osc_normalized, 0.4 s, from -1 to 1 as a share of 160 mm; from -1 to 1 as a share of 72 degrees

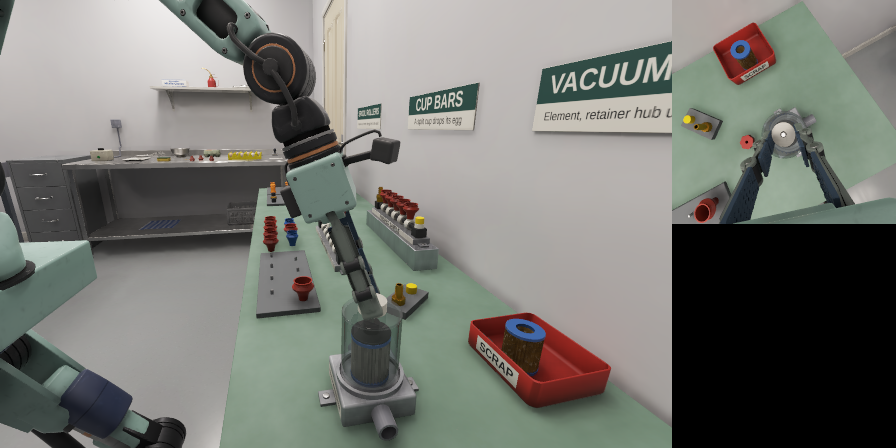R 576 -93 161, 35 -6 -93, -17 -99 0, 36. Camera 490 -461 366, 12 95 -29, 99 -12 0

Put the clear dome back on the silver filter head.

[0.001, 0.003, -0.052, 0.000, 0.000, 0.000, 0.63]
